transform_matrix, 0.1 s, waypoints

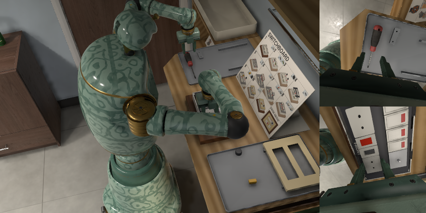R 384 -67 92, 0 0 -100, 100 -4 0, 44. L 408 370 110, 0 0 -100, 100 -2 0, 44. Base. Camera 85 -1005 1242, 6 67 -74, 97 -21 -11
right matrix: 0.041 0.999 0.005 0.384 0.999 -0.041 -0.002 -0.067 -0.002 0.005 -1.000 0.092; gripper: 0.044
left matrix: 0.018 1.000 0.003 0.408 1.000 -0.018 0.000 0.370 0.000 0.003 -1.000 0.110; gripper: 0.044
base: 0.000 0.000 0.000

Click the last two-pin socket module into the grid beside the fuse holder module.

right matrix: 0.036 0.999 0.004 0.384 0.999 -0.036 0.003 -0.066 0.003 0.004 -1.000 0.092; gripper: 0.054
left matrix: 0.024 1.000 0.008 0.409 1.000 -0.024 0.005 0.370 0.005 0.008 -1.000 0.111
